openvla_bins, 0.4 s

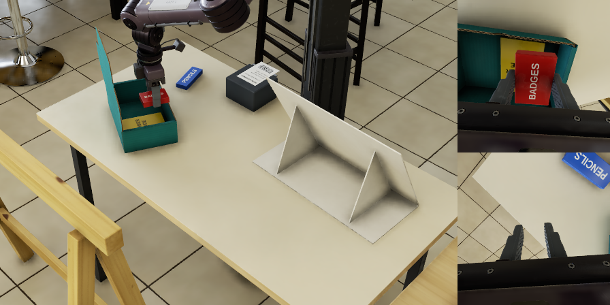R -220 -411 2192, 0 76 64, 16 63 -76, 30. L -211 -156 1909, 1 77 64, 35 60 -72, 49. Base. Camera 1240, 0 -76 -65

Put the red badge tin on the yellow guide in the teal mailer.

132 128 124 129 127 129 69 132 129 125 129 127 129 103 139 114 120
